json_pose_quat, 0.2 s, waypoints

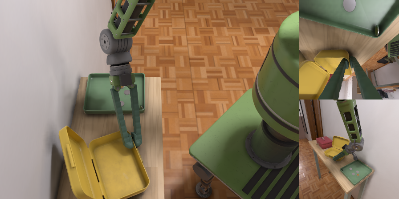R 353 507 837, -57 37 -74, -39 -91 -15, 2. Camera 9 771 1630, 43 -42 -80, -71 -71 0
{"arm": {"position": [0.353, 0.507, 0.837], "rotation": [0.141, -0.918, 0.161, 0.335], "gripper": 0.002}}

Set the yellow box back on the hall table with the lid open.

{"arm": {"position": [0.353, 0.507, 0.836], "rotation": [0.148, -0.917, 0.158, 0.334], "gripper": 0.042}}
